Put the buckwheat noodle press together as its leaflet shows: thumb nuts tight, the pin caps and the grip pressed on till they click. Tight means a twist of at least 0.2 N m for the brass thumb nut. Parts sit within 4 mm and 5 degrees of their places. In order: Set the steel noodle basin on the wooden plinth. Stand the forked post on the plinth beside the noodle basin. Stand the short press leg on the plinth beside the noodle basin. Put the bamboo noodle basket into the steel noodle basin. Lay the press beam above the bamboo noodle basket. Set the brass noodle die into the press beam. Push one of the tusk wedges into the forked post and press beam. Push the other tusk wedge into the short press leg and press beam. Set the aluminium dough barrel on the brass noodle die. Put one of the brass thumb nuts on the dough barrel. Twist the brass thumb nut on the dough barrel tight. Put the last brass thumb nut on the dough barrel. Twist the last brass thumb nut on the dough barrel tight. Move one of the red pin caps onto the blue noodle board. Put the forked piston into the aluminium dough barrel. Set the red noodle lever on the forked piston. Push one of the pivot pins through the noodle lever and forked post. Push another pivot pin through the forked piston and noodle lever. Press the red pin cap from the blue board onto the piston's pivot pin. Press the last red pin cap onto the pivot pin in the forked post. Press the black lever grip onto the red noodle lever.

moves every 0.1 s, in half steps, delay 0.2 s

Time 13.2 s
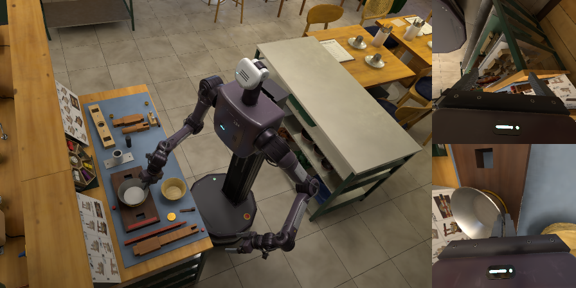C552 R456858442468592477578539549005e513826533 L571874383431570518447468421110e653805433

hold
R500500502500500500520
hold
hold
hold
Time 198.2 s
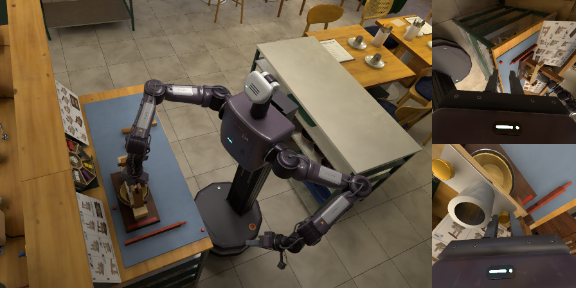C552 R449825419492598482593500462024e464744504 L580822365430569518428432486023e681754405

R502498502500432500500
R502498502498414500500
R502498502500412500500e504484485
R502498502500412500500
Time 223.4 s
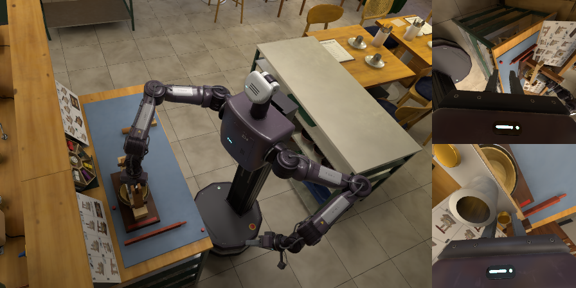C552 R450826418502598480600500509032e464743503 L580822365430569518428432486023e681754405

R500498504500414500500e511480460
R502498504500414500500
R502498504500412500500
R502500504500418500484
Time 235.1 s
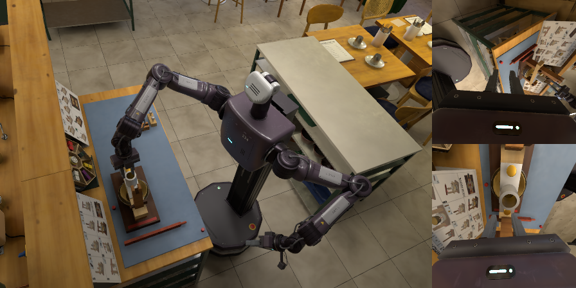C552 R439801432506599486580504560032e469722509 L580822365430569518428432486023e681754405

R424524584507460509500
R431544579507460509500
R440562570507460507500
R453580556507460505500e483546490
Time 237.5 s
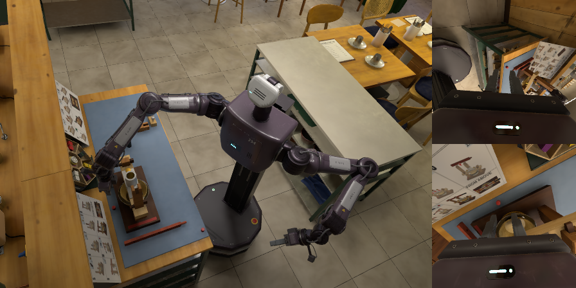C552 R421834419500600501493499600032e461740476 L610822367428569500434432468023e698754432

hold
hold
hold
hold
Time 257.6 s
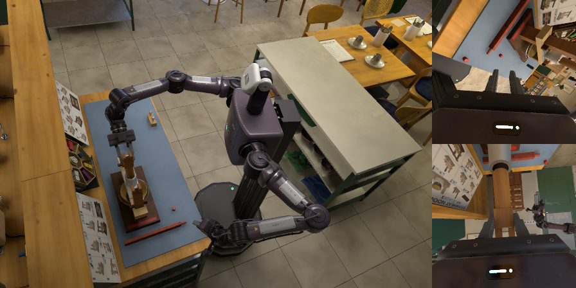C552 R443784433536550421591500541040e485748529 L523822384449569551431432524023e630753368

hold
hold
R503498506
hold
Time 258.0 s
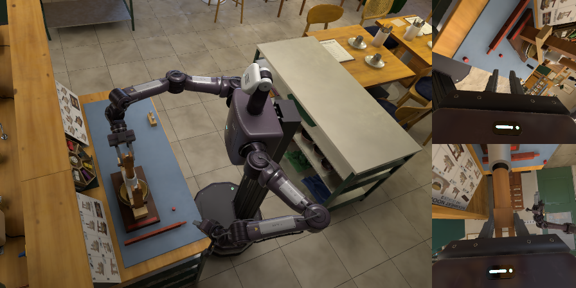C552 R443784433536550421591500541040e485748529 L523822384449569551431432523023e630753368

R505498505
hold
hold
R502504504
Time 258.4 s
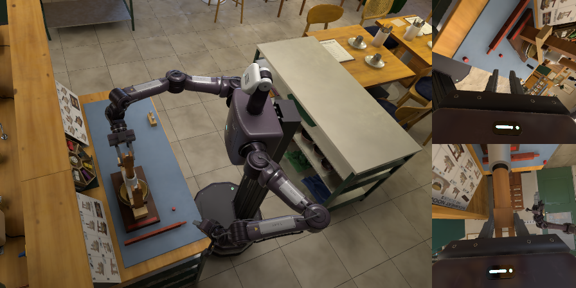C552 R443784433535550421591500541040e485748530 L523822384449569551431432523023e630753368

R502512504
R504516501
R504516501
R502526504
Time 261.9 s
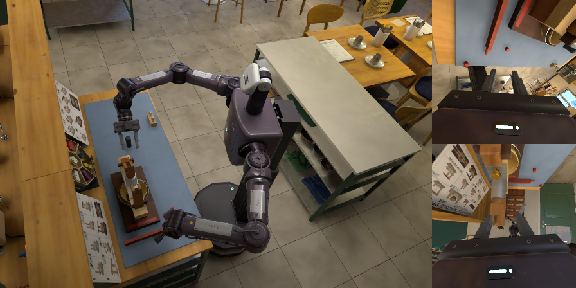C552 R443795463522558421590518539052e492759566 L496828393510584553438463569033e557752351

R560528595505500526500 L454526490463526491500e381444577
R561530599505500526500 L474532489469520494500e417464565
R560528597505500526500 L493528493477514497500e451484542
R562528597507500523500 L501520494484508500500e475494523
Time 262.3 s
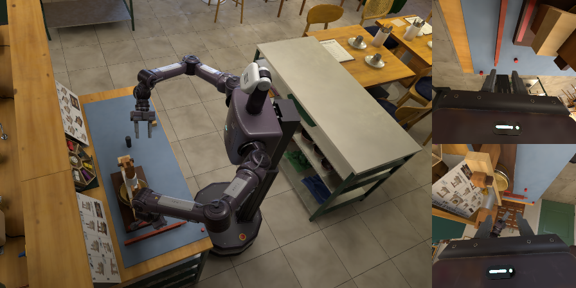C552 R455801485509564424586534538052e510762589 L484833392529592525454491588033e531742365

R562530595507500523500 L503510496e487500512
R558530596507500523500 Le493500507
R558530598507500521500
R559530600507500521500
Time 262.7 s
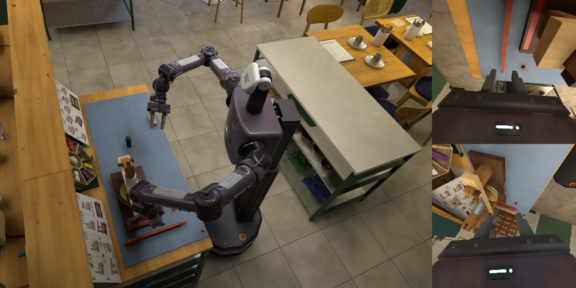C552 R468808506496568427578548540052e536756605 L484837391531594514458500591033e529741368

R559530600507502521500
R558528598507502523500
R558528596507500523500
R553526590507502521500e592454481
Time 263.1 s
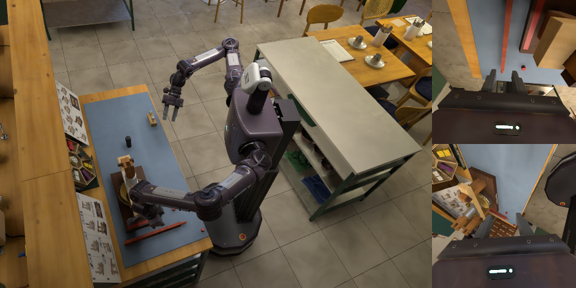C552 R481815529483570431569559542052e564743608 L483837391531594514458500591033e529741368

R546522579506502517500
R538518564506502515500
R528514545505502509500
R517508526503500506500
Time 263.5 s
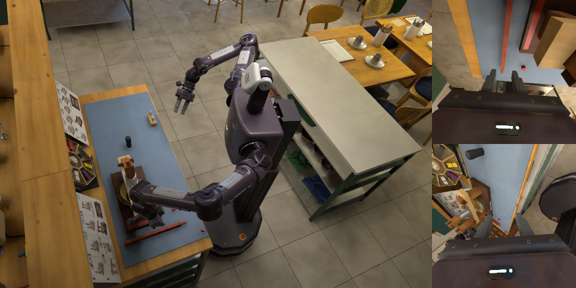C552 R492820548471570434560567544052e581733603 L484837391531594514458500591033e528741368

R507502511
L502500500
hold
hold
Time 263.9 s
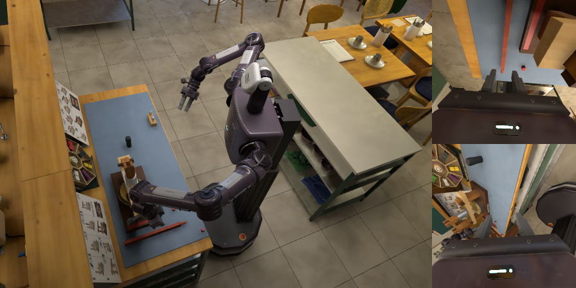C552 R495822553468569436557568545052e583732602 L483837391531594514458500591033e528741368

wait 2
R503498496
hold
R501498496
hold
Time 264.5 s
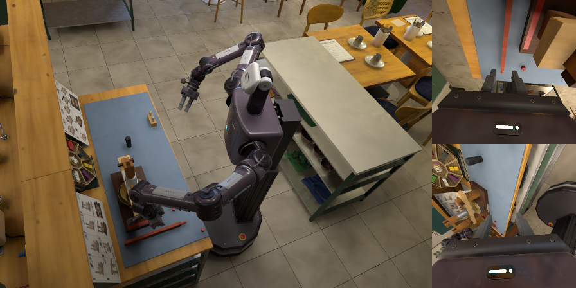C552 R495822552468570436558568545052e583732602 L483837391531594514458500591033e528741368

hold
hold
L508520501
L512544502
L517558504
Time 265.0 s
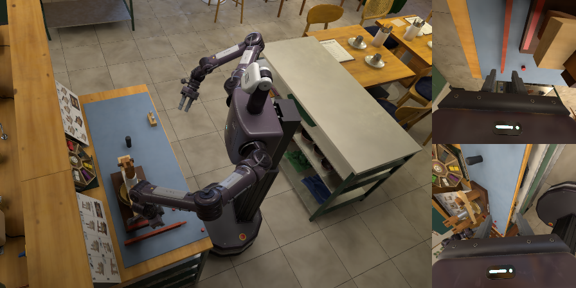C552 R495822552468570436558568545052e583732602 L483837391531594514458500591033e528742368

L517562504
L519564506500502500500
L517564506
L515562506
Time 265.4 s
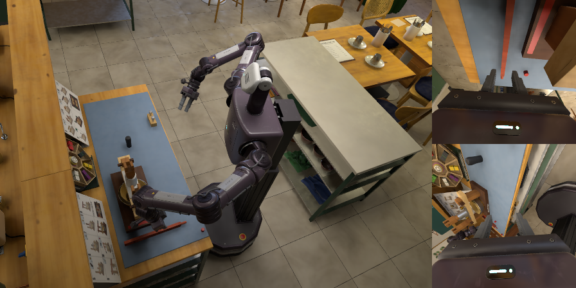C552 R495822552468570436558568545052e583732602 L487851392532594514458500591033e527748368

L515558504
L513548504
L510534503
L506516501
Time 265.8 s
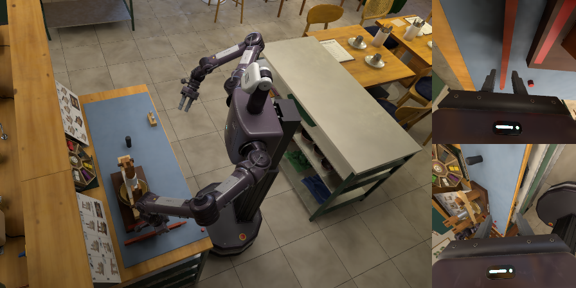C552 R495822552468570436558568545052e583732602 L490864394532594514459500591033e526755369

hold
hold
L502498500500500502467
hold
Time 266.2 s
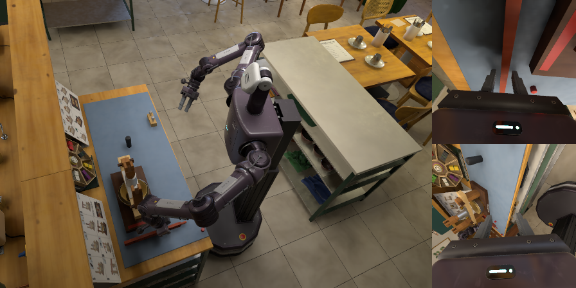C552 R495822552468570436558568545052e583732602 L490868394532594514459500591033e526757369

hold
hold
hold
hold
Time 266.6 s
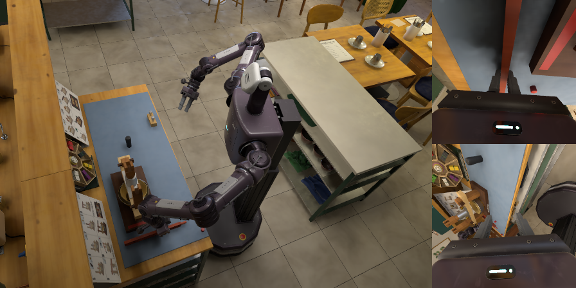C552 R495822552468570436558568545052e583732602 L490868394531594514459500591013e526757369

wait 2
L502476500
L502450500500498500500
L504434501500496500500
L507426507500490500500e519462488
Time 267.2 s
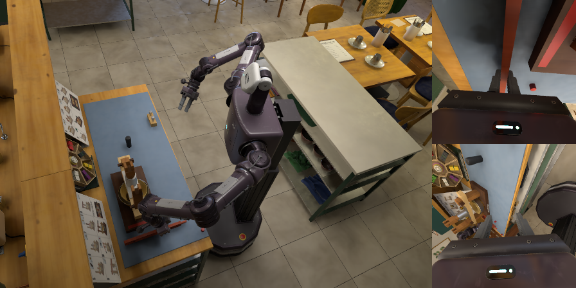C552 R495822552468570436558568545052e583732602 L490862394531594514458500591013e528754367

L510408515500480500500e531456476
L515392522500470498500e543458471
L513384527500464498500e545450474
L514382529502460500500e541440487
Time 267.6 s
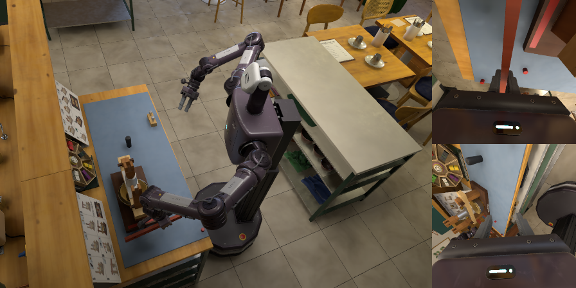C552 R495822552468570436558568545052e583732602 L492843397528594518445500584013e536745362

L512382531502458500500e543436491
L510382535500454498500e545446490
L507382537500452498500e540450497
L503384540500452500500e538452501
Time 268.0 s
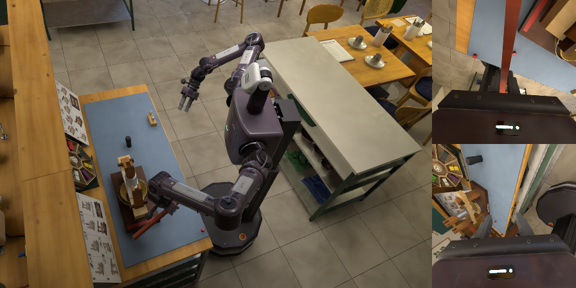C552 R495822552468570436558568545052e583732602 L494816404521594527421500561013e547732358

L496386547500452500500e531452506
L487390554502450500500e518456514
L469402562502450500500e499452524
L450418569500452500500e476454535
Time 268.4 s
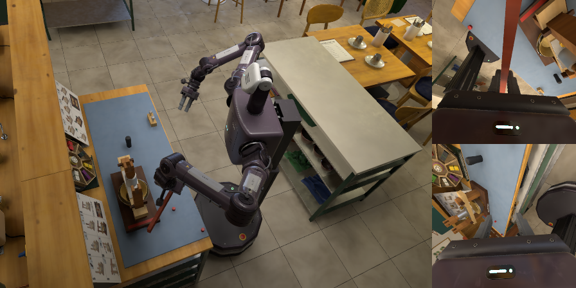C552 R495822552468570436558568545052e583732602 L493791415509594532404500528013e554722359

L424444572500454500500e449466545
L406468570500454500500e434480551
L394482559500456500500e426486557
L389490548500458502500e427490563
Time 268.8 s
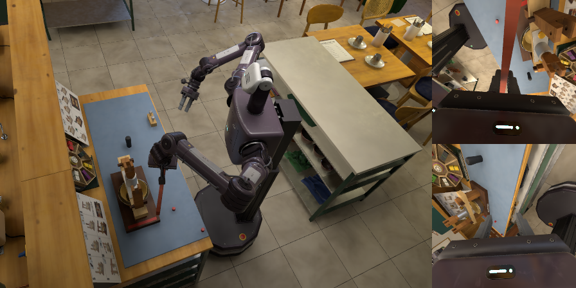C552 R495822552468570436558568545052e583732602 L477778430498594533400501492013e545714369

L388496540500460502500e428496569
L389500534500466502500e430504573
L400508526500478502500e432516571
L416520518500488502500e442522566
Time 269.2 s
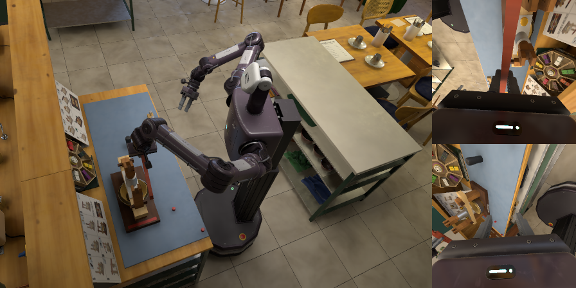C552 R495822552468570436558568545052e583732602 L452777441489594531407501463013e529712384

L447530509
L476532501
L493518495
hold
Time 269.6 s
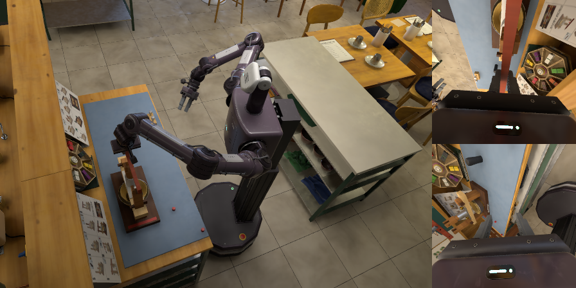C552 R494822552468570436558568545052e584732602 L438783444487594531409501458013e520716393

hold
hold
L500508498
L500514498498498500500
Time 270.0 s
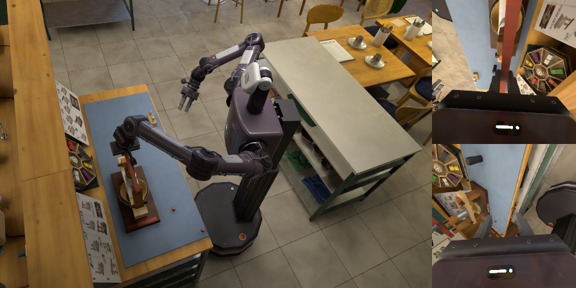C552 R495822552468570436558568545052e583732602 L438783444486594531409500458013e520717393

L502516498
L504516498
L504524498
L504534498
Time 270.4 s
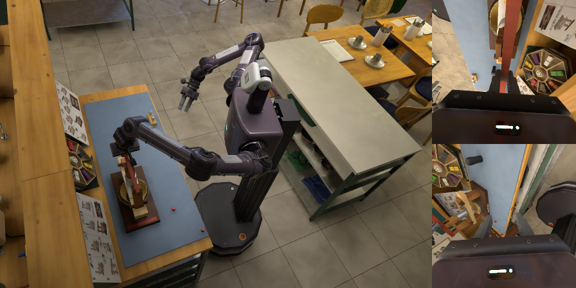C552 R495822552468570436558568545052e583732602 L438787444486594530409500458013e519719393

L504536498
L502530498
L502516498
L504504498
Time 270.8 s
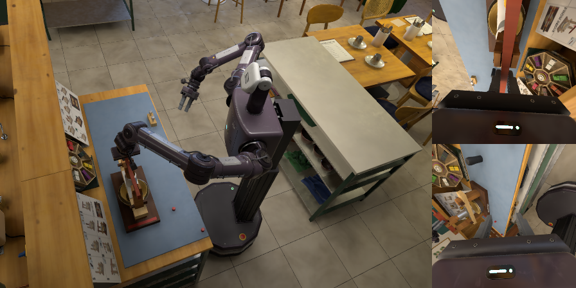C552 R495822552468570436558568545052e583732602 L438795444486594530409500458013e517722391

hold
hold
L504502498502500500513
hold
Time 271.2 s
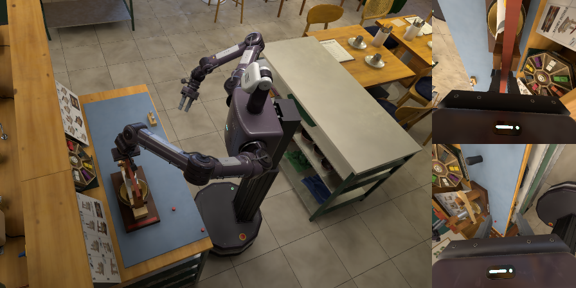C552 R495822552468570436558568545052e583732602 L438795444486594530409500458013e517723391

L504502498500500500500
hold
hold
hold
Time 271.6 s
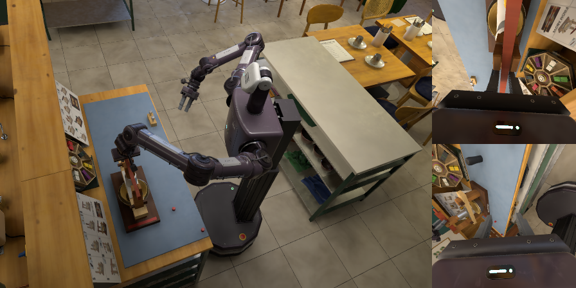C552 R495822552468570436558568545052e583732602 L438795444486594530409500458026e517723391

R500498502500502500500 L504494498
R487502512501508492500 L507472491
R471508524504516483488 L510450485
R449514541503528473500 L512436482502500500500
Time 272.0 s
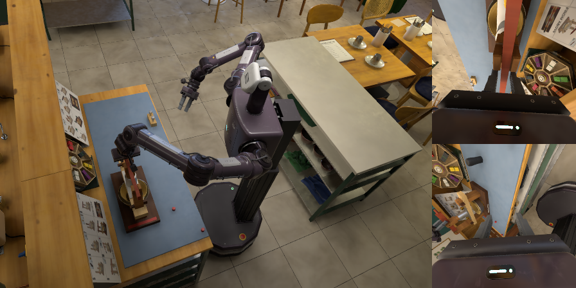C552 R493822553468571437561566544052e582732602 L438793443486594530409500458026e518722391

R430518555500538466500 L520434479506498497500
R415520563493542461500 L546446478517490490500e533486460
R409520566487544459500 L574466477528484484500e551510421
R413518561481546462500 L599492472536478481500e569544389
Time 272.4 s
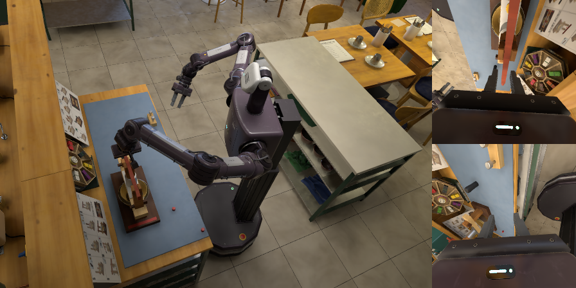C552 R478827565472577443584548524040e568739607 L443780439488593536411505455026e524717386

R416516557478546466500 L617512467540472481500e587574376
R422518550476544469500 L621522467540468481500e607586384
R429522543476544469500 L621528469538466481500e621590404
R443532525479540474500 L617534467534464482500e636584427
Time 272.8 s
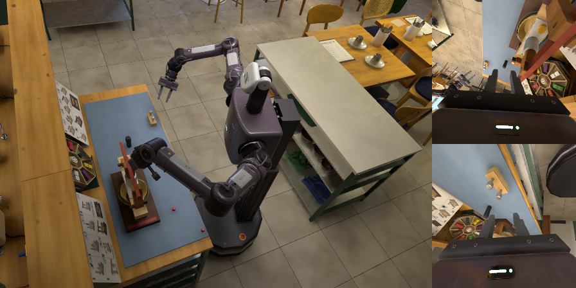C552 R459831578473575440596523486040e550750608 L466781433489581558424531442026e544731360

R459536507483532480500 L610538464530462484500e649578449
R477530497488524485500 L610542458528462484500
R491520491493516491500 L607546451524460485500
R499510494498508496500 L600550443518460486500
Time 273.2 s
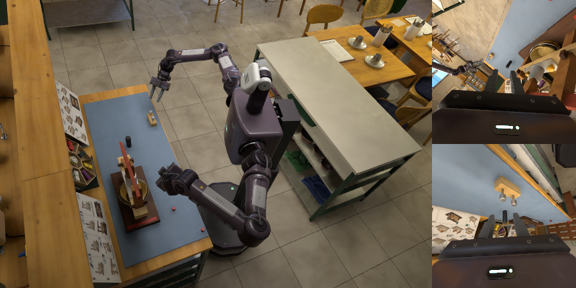C552 R448838581470571436592503460040e540757606 L491789425479567571448553434026e578749348

L593554438514460486500
R502500500 L584558431510460487500
L578562426506460487500e626534571
L564568417502462486500e595520567
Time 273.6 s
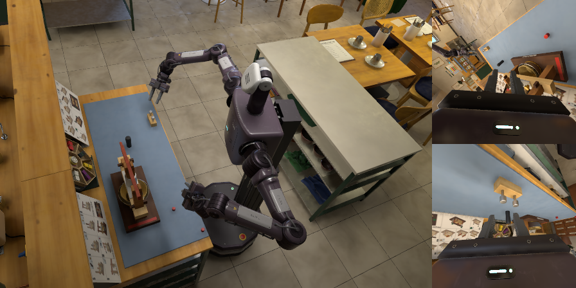C552 R448840580469571436590500457040e539758606 L511801411462562569476566429026e614761357

L549570411498464486500e565504552
L532564413494468487500e536494530
L517554425495476489500e513492510
L505538443495482493500e502498502
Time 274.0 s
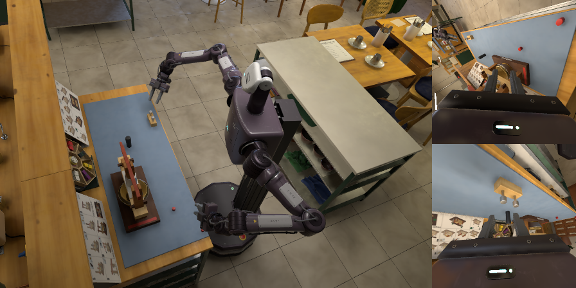C552 R448840580469571436590500457040e539758606 L522816393451566557503566425026e630763369

L501526462495488495500
L502512482
hold
hold
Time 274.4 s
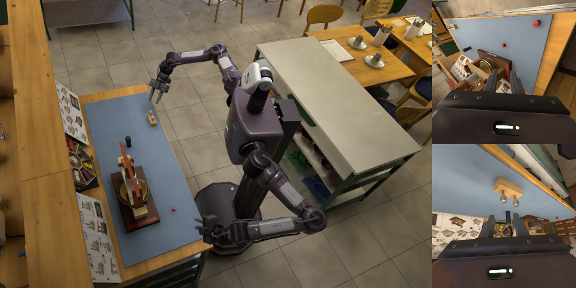C552 R448840580469571436590501457040e539758606 L523822384449570551513564424026e630762369

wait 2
R497518488
R491540477
R488554471
R486554469
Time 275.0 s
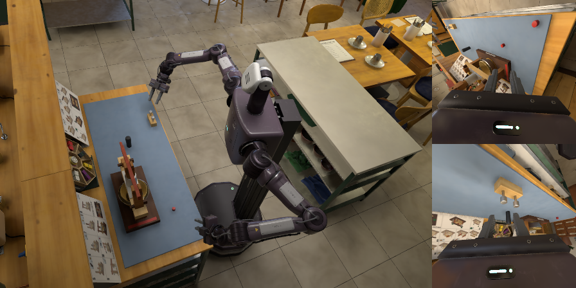C552 R447843579469571436590500457040e537760605 L523822384449570550513564424026e630762369

R489544475
R494530483
R499516492500502500500
R501504496
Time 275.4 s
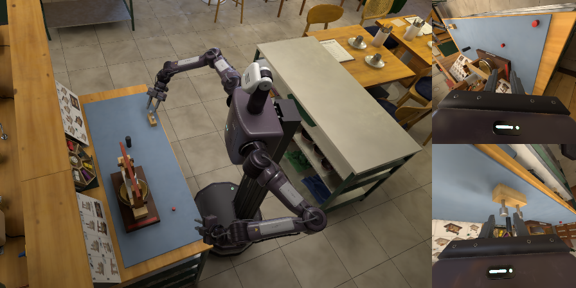C552 R444854573469571436590500457040e532765603 L523822384449570550513564424026e630762369

hold
R502496500500500500460
hold
R502498500
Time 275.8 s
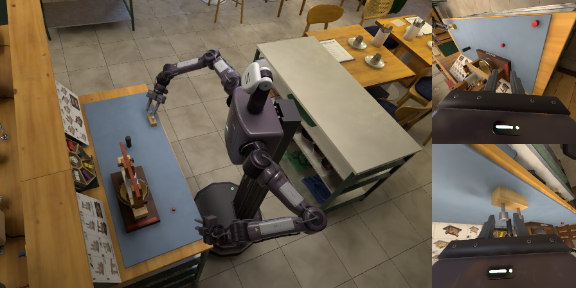C552 R444855572469571436590500456040e532765603 L523822384449570550512564424026e630762369

hold
hold
hold
hold
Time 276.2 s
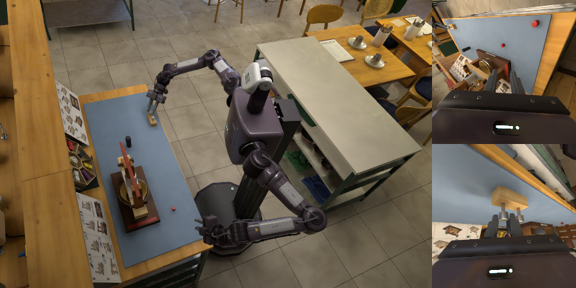C552 R444855572469571436590500456019e532765603 L523822384449570550513564424026e630762369

hold
R502482500
R502466500
R502458500
R502458498
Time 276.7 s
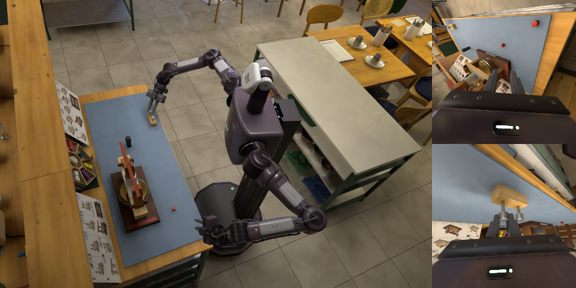C552 R444852572469571436590500456019e534764603 L523822384449570550513564424026e630762369

R503460496500496502500
R503460492501492506500
R506460483503490510500
R510462470503486512500
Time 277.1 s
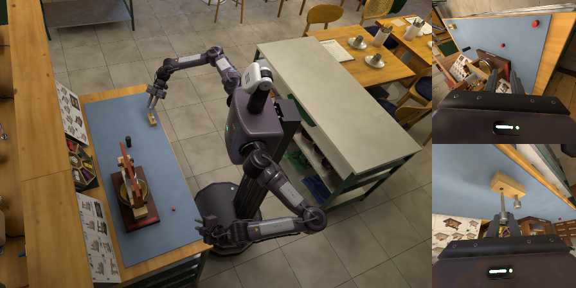C552 R444843571469570436591502459019e536760605 L523822384449570550513564424026e630762369

R516460448504480518500 L502500498
R521456425505474524500
R526456404506470530500
R531460389504466534500
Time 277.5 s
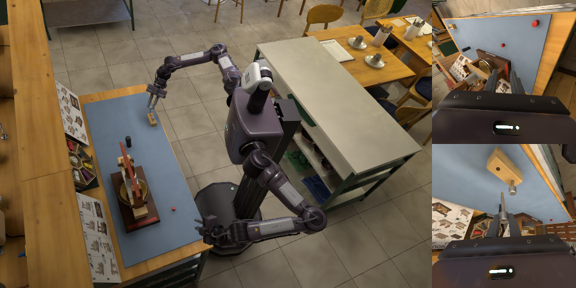C552 R447835560470569434595516473019e541756606 L523822384449570550513564424026e630762369

R534464381502466536500
R534466381500468536500
R534466381500472536500
R532466381498474536500
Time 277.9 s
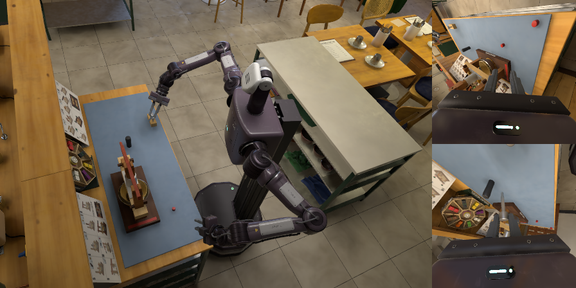C552 R454827535470563428591541498019e544754607 L523822384449570551513564424026e630762369

R534468381496474537500
R534468381496476537500 L498498498
R532466381494480537500 L483494490497508504500
R532466381494480537500e462526489 L463490478493516509474
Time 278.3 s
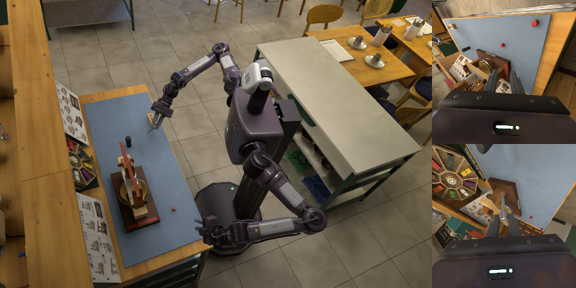C552 R461820508468553421575565513019e541757606 L522822384449570550513564424026e630762369

R534466381492482535500 L435486466492526513500
R532464381492484533500 L412482460488534518500
R534468383492486531500 L399478462487538522500
R534466385490488533500 L392474471487540524500
